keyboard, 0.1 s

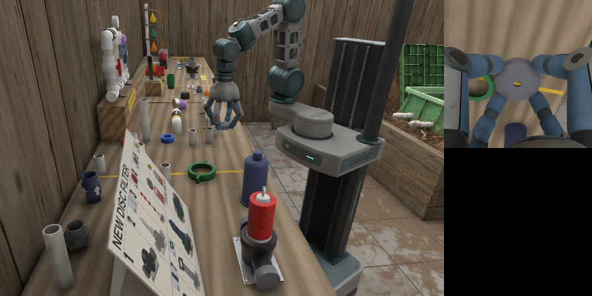R 19 403 1077, 0 100 0, 91 0 -41, 52, tips 0 -36 157, 35 0 157, 0 35 158, -35 0 157. Base. Camera 558, 2 43 90, 100 -4 0

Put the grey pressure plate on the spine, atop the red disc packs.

> d1 r6 s27 q4 x15
